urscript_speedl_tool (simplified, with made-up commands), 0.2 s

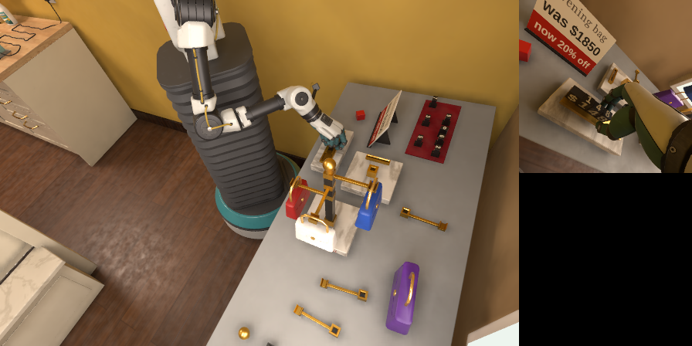R 97 869 740, 0 100 -6, 89 -3 -46, 28, tips 15 26 124, 23 68 126, 6 68 125, -10 40 64, -22 39 56. Base. Camera 930, -15 79 59, 98 19 0

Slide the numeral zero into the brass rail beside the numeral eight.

speedl(in_tool([0.004, -0.001, -0.033, 0.00, 0.00, 0.00]), a=5)
rq_move(183)
set_thumb([0.000, 0.000, 0.000])
set_index([0.000, 0.000, 0.000])
set_middle([0.000, 0.000, 0.000])
set_ring([0.000, -0.002, 0.005])
set_little([-0.001, -0.004, 0.005])
set_base([0.000, 0.000, 0.00])
